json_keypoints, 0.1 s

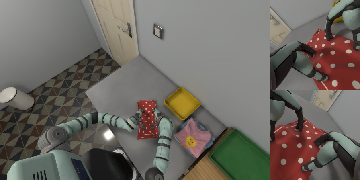R 600 68 15, -18 19 -97, 55 84 6, 70, tips 12 -2 104, 18 80 106, 4 80 106. L 531 124 15, 20 -14 -97, -74 -67 -6, 69, tips 13 2 105, 18 -80 106, 3 -80 106. Base. Camera 394 -127 983, 22 43 -88, 78 -61 -11
{"right": {"points": [622.3, 45.3, 130.5, 576.0, 30.3, 12.1, 624.9, 105.1, 17.3], "thumb": [12.5, -2.1, 104.5], "index": [18.2, 79.9, 105.6], "middle": [3.9, 80.2, 105.6]}, "left": {"points": [506.5, 141.5, 131.1, 497.4, 94.5, 12.3, 563.8, 154.2, 17.3], "thumb": [12.6, 2.0, 104.6], "index": [18.2, -80.2, 105.6], "middle": [2.9, -79.8, 105.5]}, "base": [0.0, 0.0, 0.000]}

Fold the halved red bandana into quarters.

{"right": {"points": [621.6, 43.7, 128.5, 577.5, 32.1, 10.2, 622.3, 100.6, 15.2], "thumb": [12.5, 4.9, 105.5], "index": [17.2, 75.9, 106.6], "middle": [3.9, 78.2, 105.6]}, "left": {"points": [504.4, 139.5, 129.3, 498.9, 95.3, 10.6, 559.8, 150.0, 15.7], "thumb": [12.6, -5.0, 105.6], "index": [17.2, -76.2, 106.6], "middle": [3.9, -77.8, 105.5]}}
